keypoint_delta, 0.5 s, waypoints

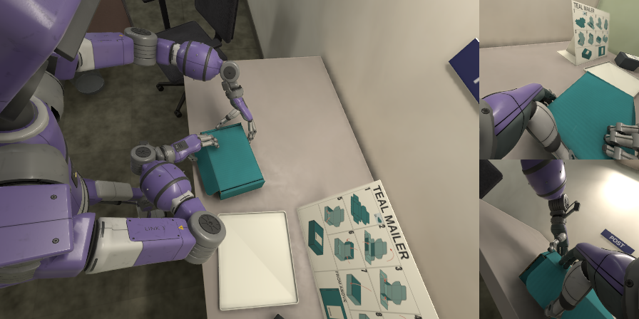R -63 744 373, 50 85 17, 69 -51 51, 82, tips 13 0 125, 20 98 125, 4 97 125, -13 97 122. L 48 745 446, -36 74 -56, -93 -25 27, 96, tips 18 18 120, 21 -110 122, 4 -110 123, -12 -111 119. Base. Camera 810, 8 91 41, 100 -9 0

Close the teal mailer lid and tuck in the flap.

R491516497537493510525458510t506493499i500498500m501502500r500500500 L498503499502502499502502502t492495501i500500500m500500500r500501500 B500500500
